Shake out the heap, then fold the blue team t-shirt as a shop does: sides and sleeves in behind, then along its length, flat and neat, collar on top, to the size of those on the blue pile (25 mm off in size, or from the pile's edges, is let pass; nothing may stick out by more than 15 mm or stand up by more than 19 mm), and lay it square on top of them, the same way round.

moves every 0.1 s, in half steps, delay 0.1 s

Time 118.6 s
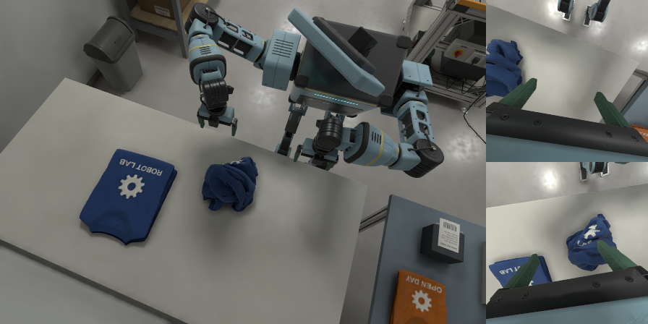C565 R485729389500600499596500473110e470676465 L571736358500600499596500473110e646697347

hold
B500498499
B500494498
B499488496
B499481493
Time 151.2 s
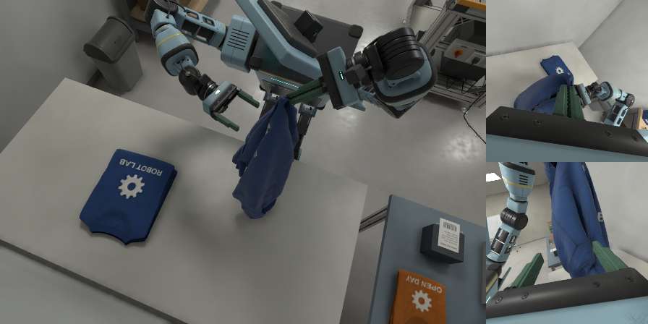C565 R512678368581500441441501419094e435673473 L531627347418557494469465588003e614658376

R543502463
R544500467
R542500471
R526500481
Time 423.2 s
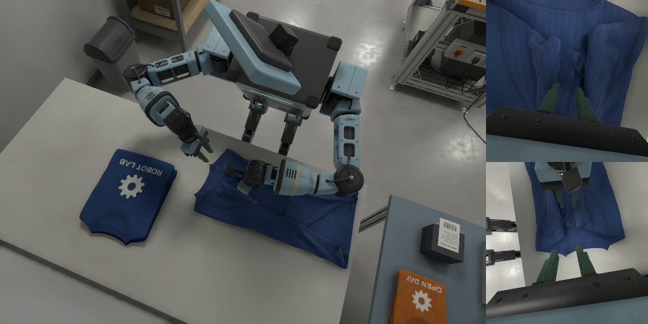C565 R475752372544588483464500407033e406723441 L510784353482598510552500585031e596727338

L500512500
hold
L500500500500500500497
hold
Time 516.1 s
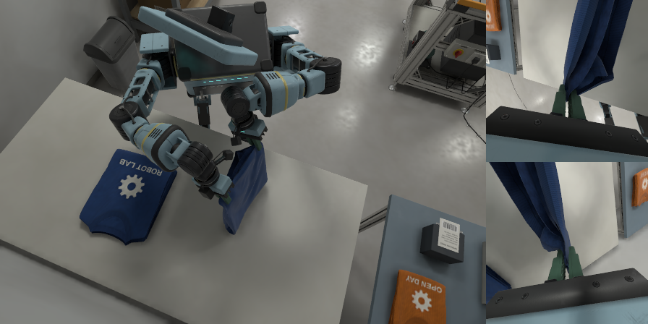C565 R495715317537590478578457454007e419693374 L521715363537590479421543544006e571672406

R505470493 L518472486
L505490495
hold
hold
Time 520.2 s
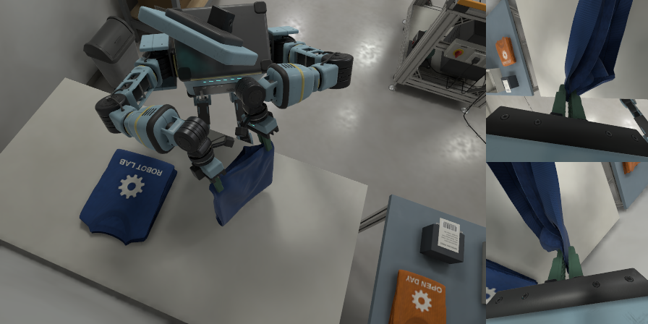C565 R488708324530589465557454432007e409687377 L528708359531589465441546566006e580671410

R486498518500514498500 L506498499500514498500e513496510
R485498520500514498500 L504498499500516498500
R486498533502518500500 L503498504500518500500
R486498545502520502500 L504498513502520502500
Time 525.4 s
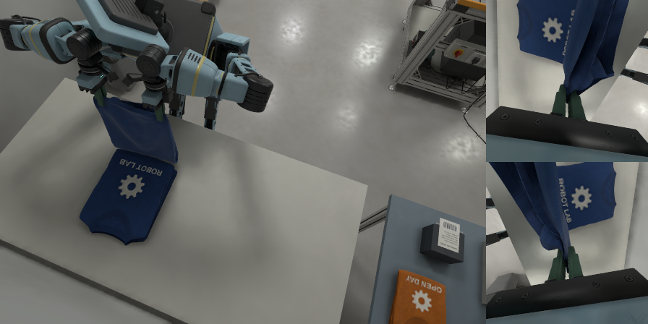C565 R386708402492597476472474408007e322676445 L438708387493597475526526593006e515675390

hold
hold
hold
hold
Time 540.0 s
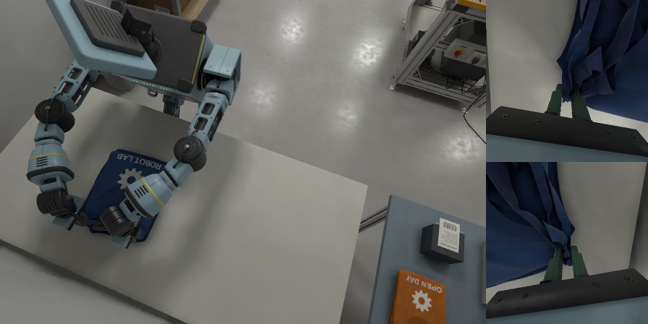C565 R357777313498600493469493405017e344717392 L409777298498600493528508596017e463717358

R496478485487500504500 L494478485489500505500
R503456510490500503500 L501454508490500503500
R507444523492500503500e445456521 L509442521490500503500
R509442527492500503500 L509440527492500503500e560450487
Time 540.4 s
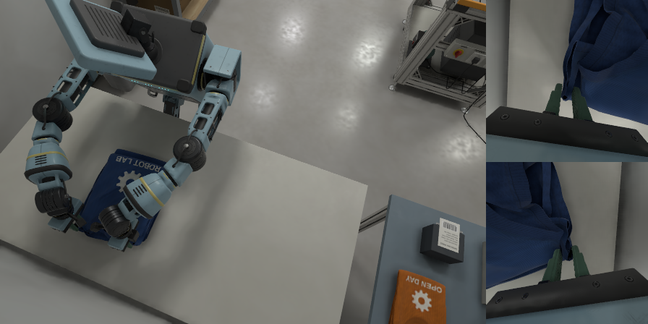C565 R356772310495599484469483406020e340714394 L407772294495599484528517595020e465715357

R510440533 L512440534e547450492
R511436544502500498500 L513434542502500500500e545454497
R514432548 L514432548504500499500e538462499
R514430548504500499500 L514430548504500499500e532460504
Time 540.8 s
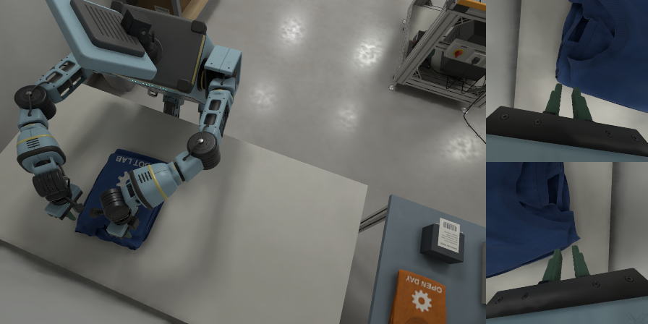C565 R358759317494598481470480407020e331705398 L410759302494598481528520594020e477705355

R514432548 L514432548504500499500
R513436544504500499500 L515434544
R509460527 L509458527
hold
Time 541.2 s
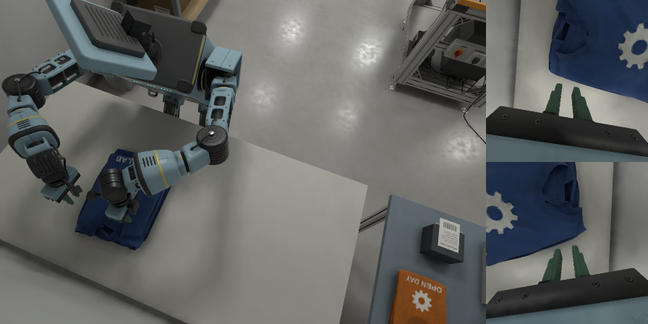C565 R361744327495598482470482406020e325697403 L413744312495598482528518594020e484696356

hold
R498502498
hold
hold
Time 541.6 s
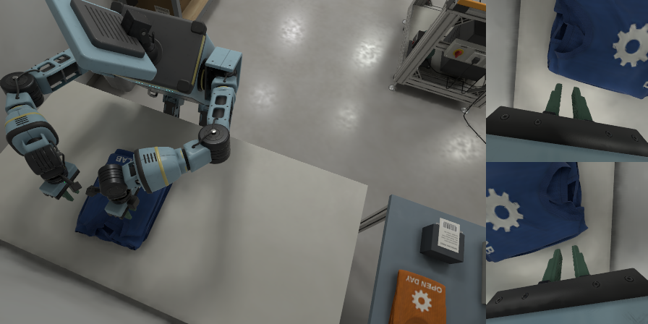C565 R362742328495598483470483406020e325696403 L413742313495598483528518594020e485695356

hold
R500500502
R500500502
hold
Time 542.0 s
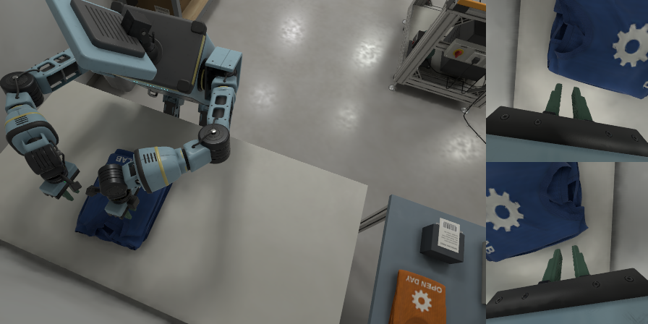C565 R362742329495598483470483406020e325696404 L413742313495598483528518594020e485695356

hold
R496526485502502498503 L497526488504498500503
R492550469505504495500 L493550477508496501504
R491564461507506493500 L490564471510494501500
R492562463507506495500 L490562469510494501505
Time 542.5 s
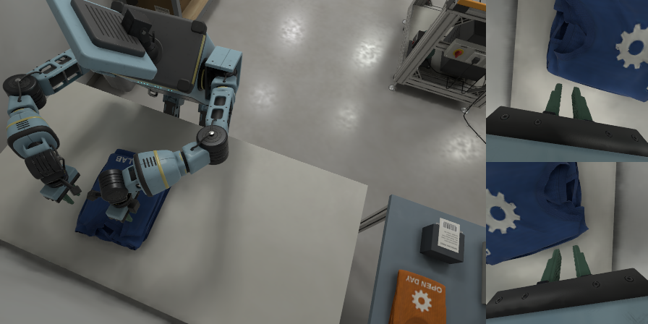C565 R361747326496599485468485407023e327699402 L413747311495599486526515595020e483698355

R492560467507506495500 L491560473508494501500
R492558465505506495503 L491560473508494501506
R490558465505506495500 L491560471508494501500
R492556465505504495500 L493558473508494501500
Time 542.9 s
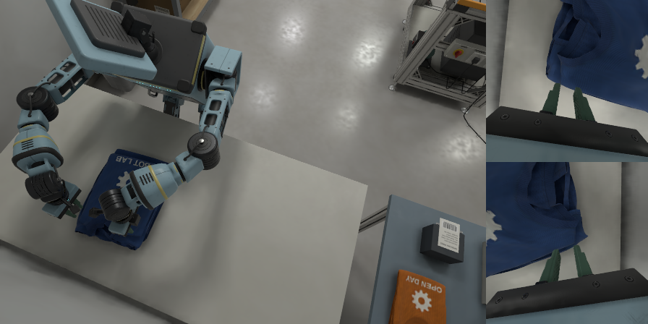C565 R359760318501600491463491407026e334708396 L411760304494600493522508597026e475707355

R495534477 L496534483
R499512492500502500500 L499512496
hold
R500498502500500500500
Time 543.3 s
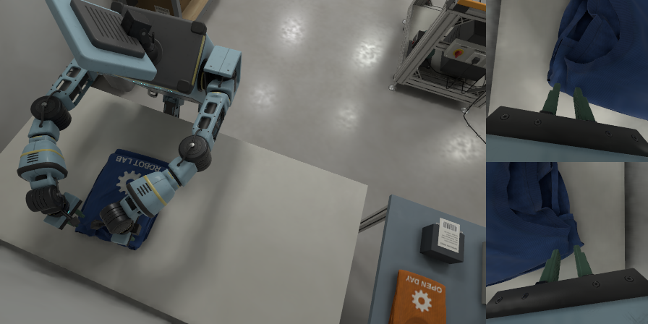C565 R358768313503600493461495408026e342713393 L409769300494600496519505598026e468712356

R500500500
hold
hold
hold
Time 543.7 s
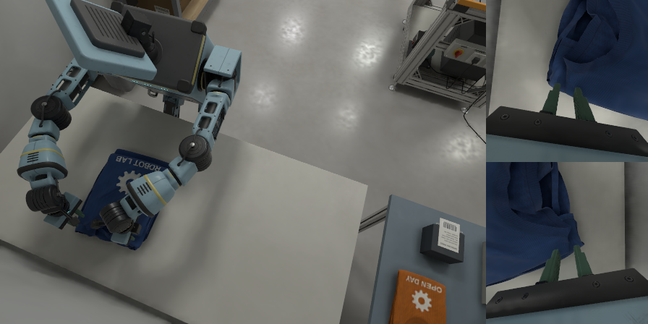C565 R358768313503600493461495408026e342713393 L410768301494600496519505598026e469712356

R500512502 L500512500
R500524502 L498524500
R500530500 L498530502
R500530500 L500528502
R502530500 L502528502
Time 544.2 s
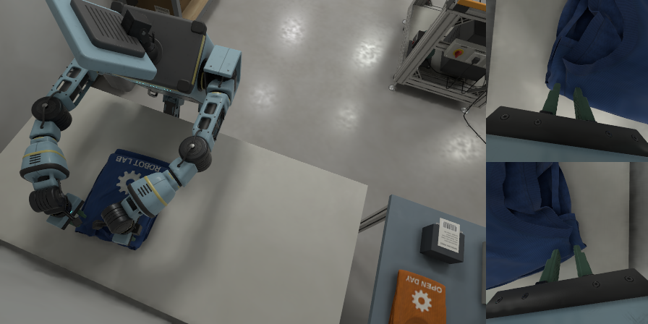C565 R358772313503600493461495408026e342715393 L409772301494600496519505598026e468714356

R502528502 L500528502
R500516500 L500518500
L500508500
hold
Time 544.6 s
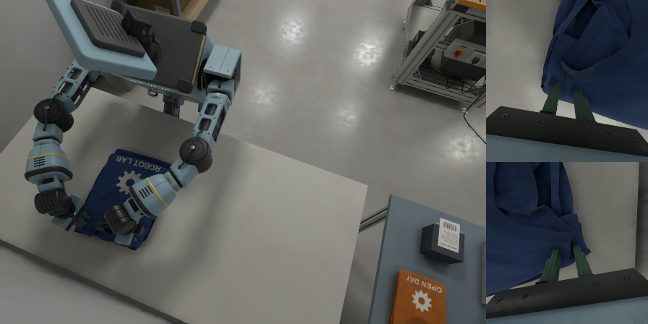C565 R358777314503600493461495408026e342717393 L409777301494600496519505598026e469717356

hold
R500504500
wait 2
R498502498506500499500 L500506498506500499500
R500500498510500497493 L500502500510500499493
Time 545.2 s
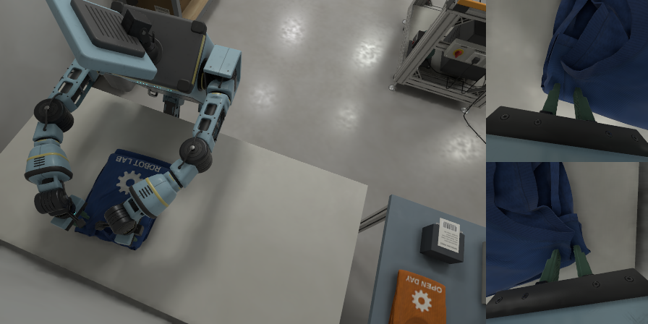C565 R358777314503600493461495408026e342717393 L409777301494600497519505598026e468717356

R502502502
R501500504502500498490 L500502504502500500490
R500500504 L501502504
R501502504500500500496 L501502504500500500496
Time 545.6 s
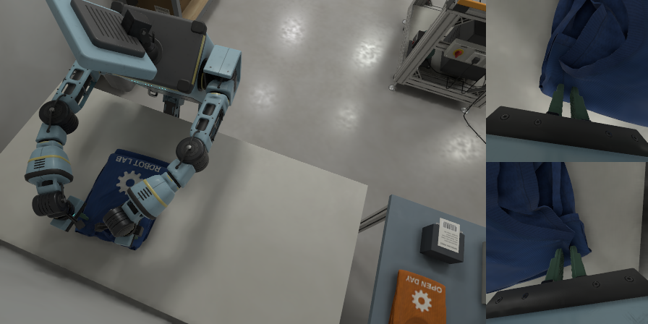C565 R358777314505600498461500408014e346718392 L409777302495600501519500598014e465717357

R501502504 L501502504
R501500504500500500497 L501502504500500500497
R503502504 L500502504
R501502504500500500495 L501502504500500500495
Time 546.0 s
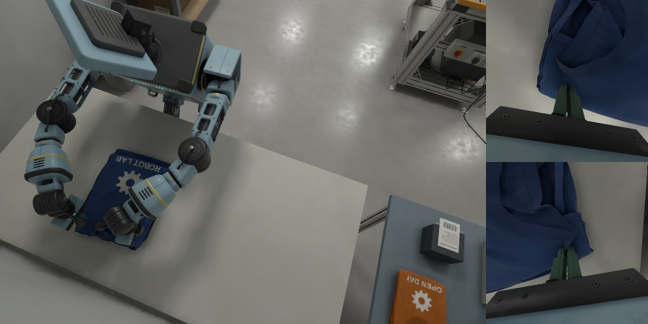C565 R359777315505600498461500408004e344718392 L410777303495600501519500598004e467717356

R501502504 L501502504
R501502504 L501502504
hold
hold
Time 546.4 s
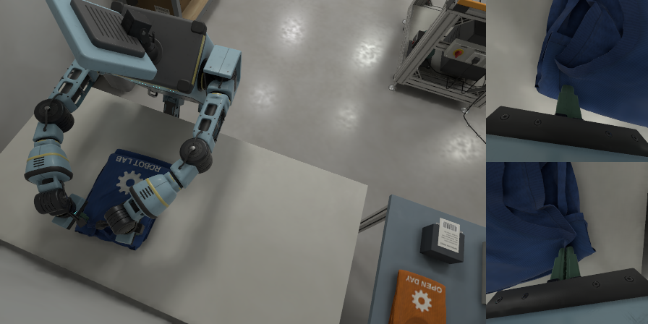C565 R359777316505600498461500408002e342717393 L410777304495600501519500598000e469717356

hold
L500496502
L500490500502500498515
L499492494506500499500
L497496492510500497529
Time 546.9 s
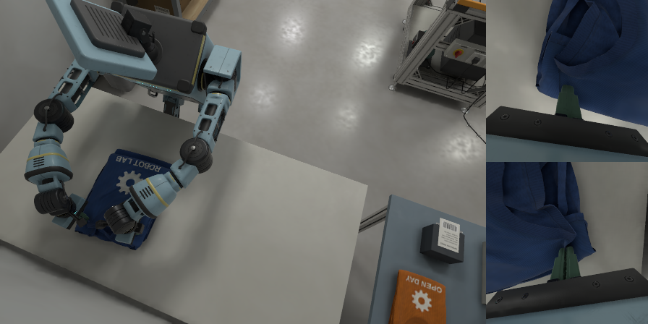C565 R359777316505600498461500408002e342717393 L410776304495600501519500598000e468716356

L497500492510500497500
L497498496508500499500
L500504498
L502508498502500500500
